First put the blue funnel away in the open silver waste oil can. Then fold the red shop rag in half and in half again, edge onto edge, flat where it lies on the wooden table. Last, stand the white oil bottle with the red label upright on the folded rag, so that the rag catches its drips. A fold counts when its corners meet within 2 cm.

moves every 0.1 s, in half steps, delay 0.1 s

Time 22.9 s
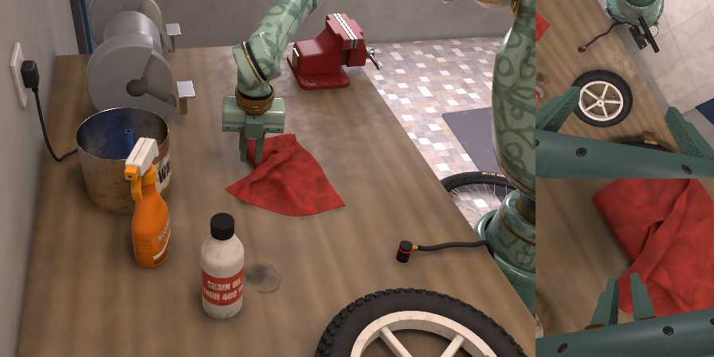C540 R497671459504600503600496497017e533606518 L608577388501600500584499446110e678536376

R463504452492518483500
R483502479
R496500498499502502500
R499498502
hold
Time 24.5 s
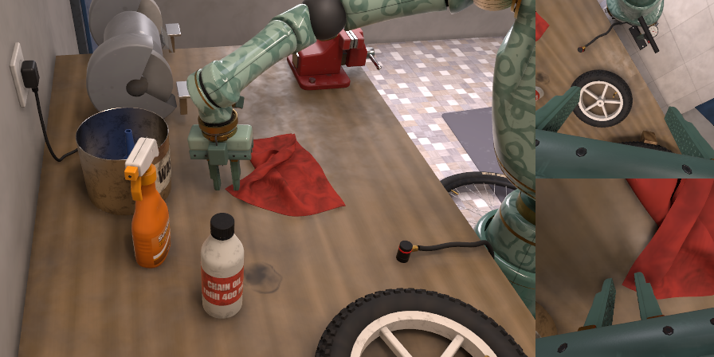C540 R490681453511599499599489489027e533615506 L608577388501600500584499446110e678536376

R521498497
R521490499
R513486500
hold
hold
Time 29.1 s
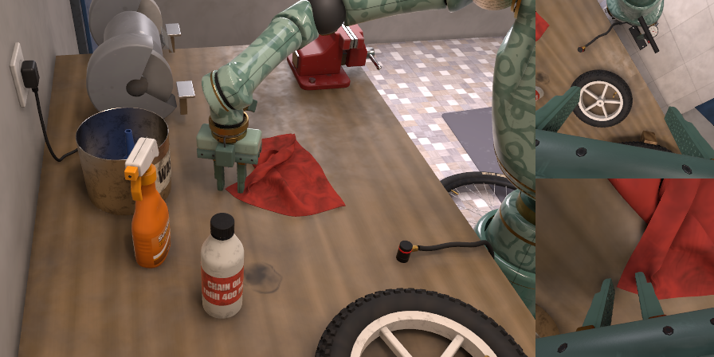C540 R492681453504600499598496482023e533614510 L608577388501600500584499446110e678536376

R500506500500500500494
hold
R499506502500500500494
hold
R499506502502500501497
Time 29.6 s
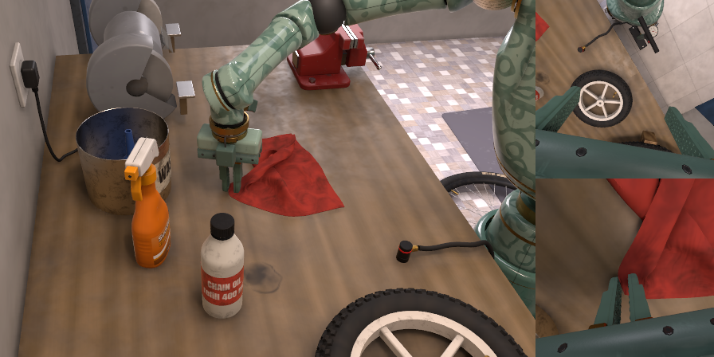C540 R492681453504600498598496482011e533614510 L608577388501600500584500446110e678536376

hold
R499506502500500500497
hold
hold
hold
R505496503505502518497
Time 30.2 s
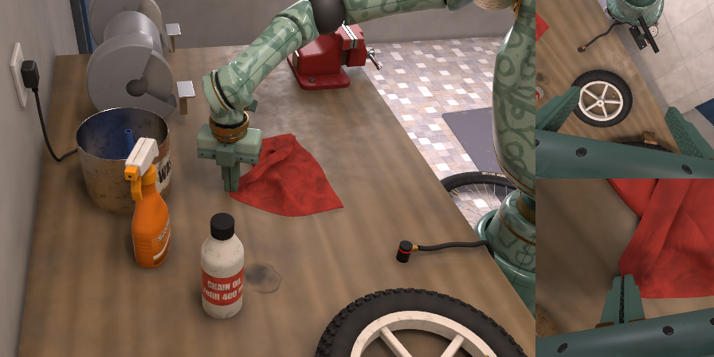C540 R492681453504600498598496482002e533614510 L608577388501600500584500446110e678536376

R511484501508502535500
R517472497508500544500
R524466496507500545504
R533464496508500544500
R541462493506500538500 L500500500
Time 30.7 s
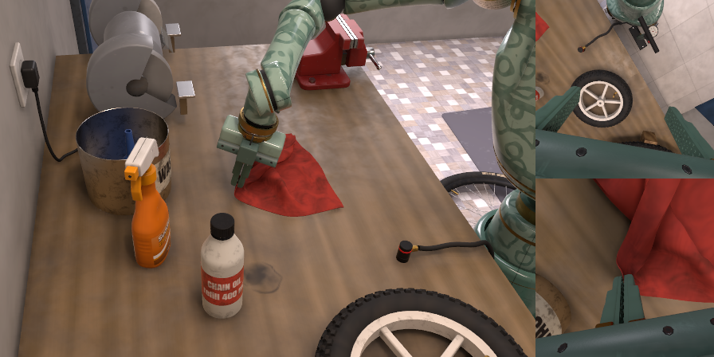C540 R496675452470595506593531482002e533608517 L608577388501600500584499446110e678536376

R552466489506500529500
R559470488504500520500
R562472485501500512500
R566476483
R568480483
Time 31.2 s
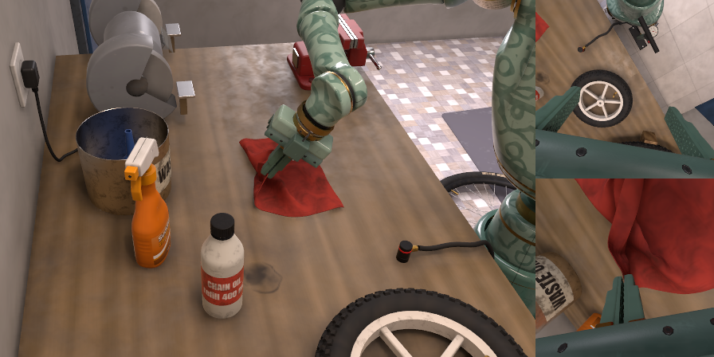C540 R511666449450586508585551484002e533610515 L608577388501600500584499446110e678536376

R569484486
R567490490
R563498494
R553512496
R544524496
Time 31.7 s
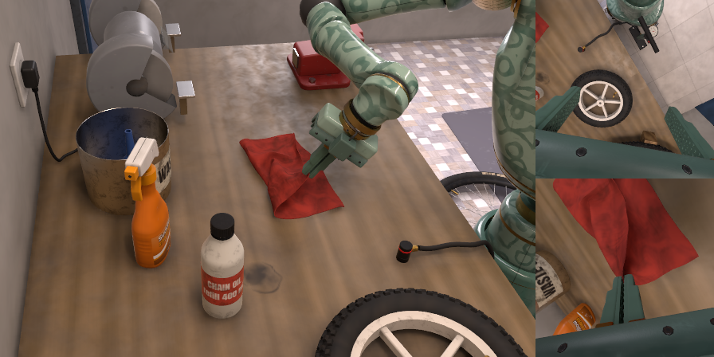C540 R529664445450586509585550484002e533615508 L608577388501600500584499446110e678536376

R525518499
hold
hold
hold
hold
R515512501
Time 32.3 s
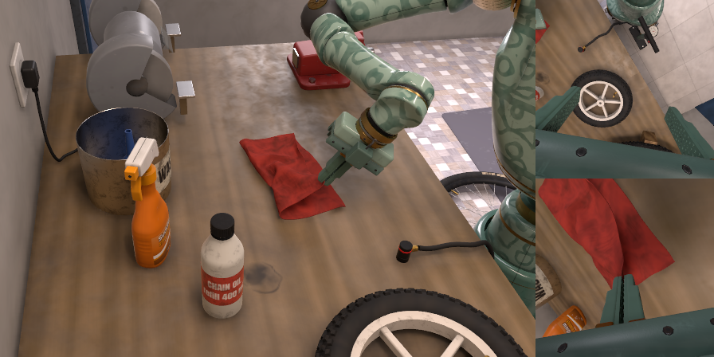C540 R534667445451587509585550484002e534617507 L608577388501600500584499446110e678536376

R530526503
R529534500
R521538499
R514538498
R510532498
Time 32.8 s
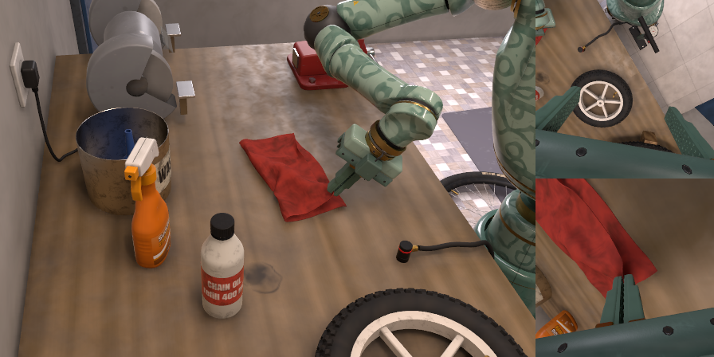C540 R539675445450586509585550484002e537623505 L608577388501600500584499446110e678536376

R507518499
hold
hold
R500498500
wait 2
R488478501
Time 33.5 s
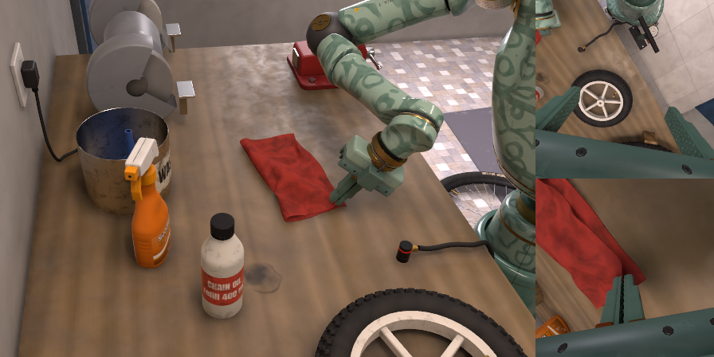C540 R540679444451586509585550484002e537625505 L608577388501600500584499446110e678536376

R478454505
R477444507
R483446508502500501500
R500462504
R517484501
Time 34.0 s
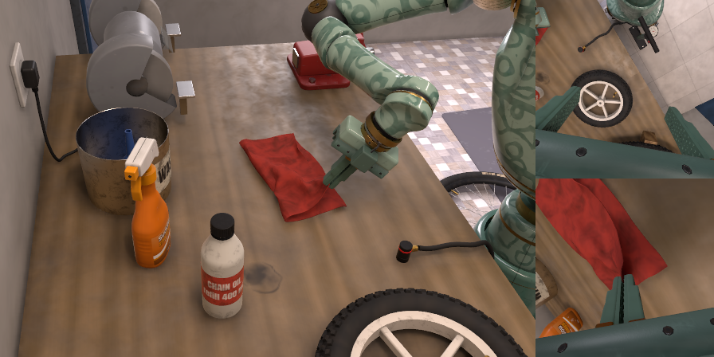C540 R536667446451586509585550484002e534617507 L608577388501600500584499446110e678536376

R524512500
R527534499
R521542497
R515540496
R511536496
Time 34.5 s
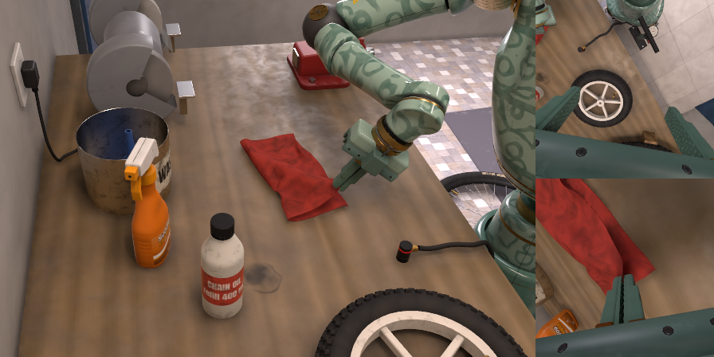C540 R542673445450586510585551484002e536623504 L608577388501600500584499446110e678536376

R508530497
R504518500
hold
hold
hold
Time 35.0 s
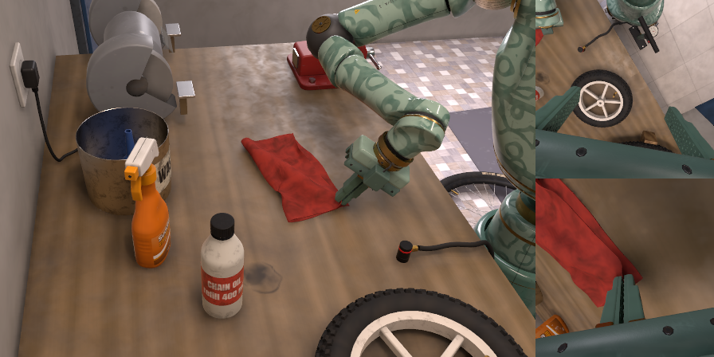C540 R543679445450586509585550484002e537625504 L608577388501600500584499446110e678536376

hold
hold
R500500500500500500514
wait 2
R502498501
R501500503499500488500
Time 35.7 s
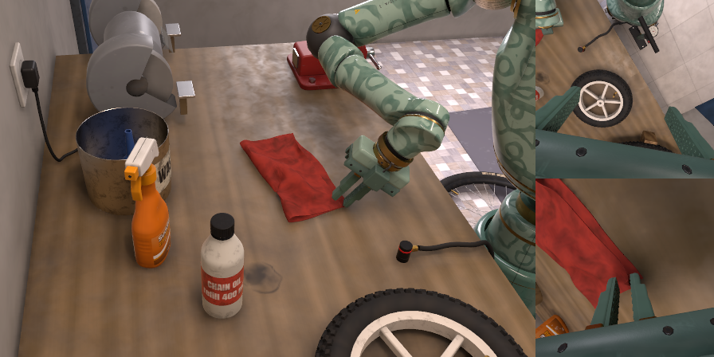C540 R543679445451586510585550484016e537625504 L608577388501600500584499446110e678536376

R499500502495500469500
R499502502491500454500e491466547
R504504502491500445500
R512504499491500449500
R522504495491500463500
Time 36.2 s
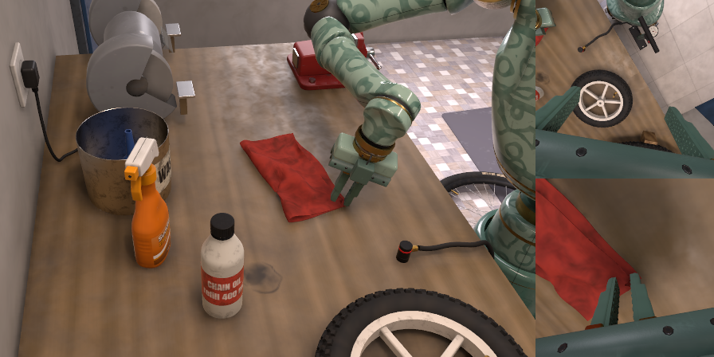C540 R543679445485599504597516482016e535617514 L608577388501600500584499446110e678536376

R525508494495500478500
R521510497498500490500
R514506498500500496500
hold
R502488501500504500500
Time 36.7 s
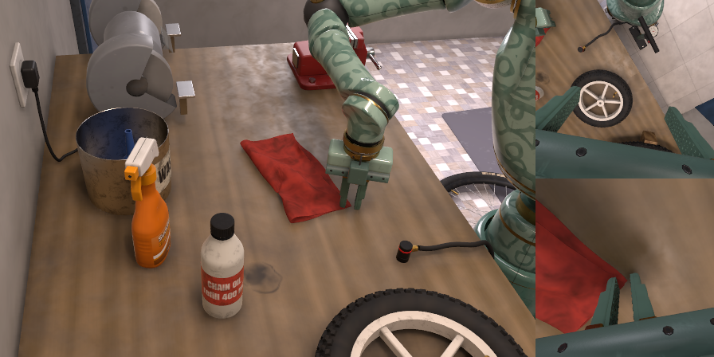C540 R548681444500600500598500482016e536617514 L608577388501600500584499446110e678536376

R499464502500512500500
R481446507500522500500
R457442517500530500500
R440456538500538500500
R437480568501542498500
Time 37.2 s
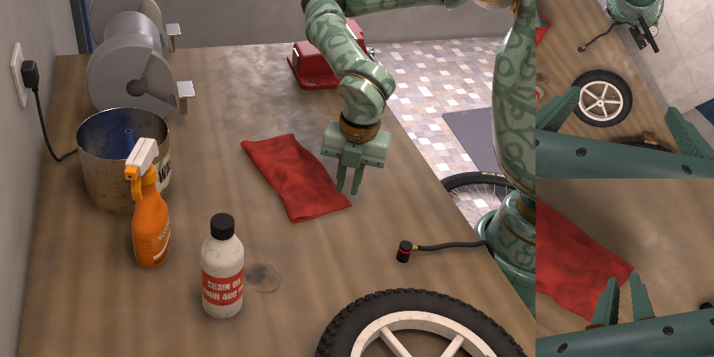C540 R542670446500600500593500463016e533606520 L608577388501600500584499446110e678536376

R442498585499540497500
R446504592498540499500
R447506592500540500500
R446506592499540497500
R446504590499540497500
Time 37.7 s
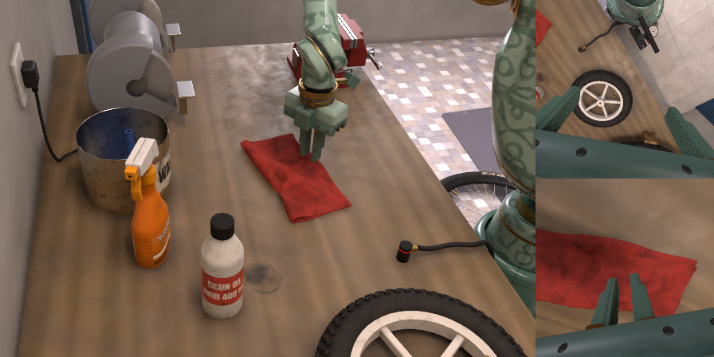C540 R526670470501600499572499430016e538577533 L608577388501600500584499446110e678536376

R446504592498540499500
R451506585498538499500
R458504575498532499500
R471502553500522500500
R487500523
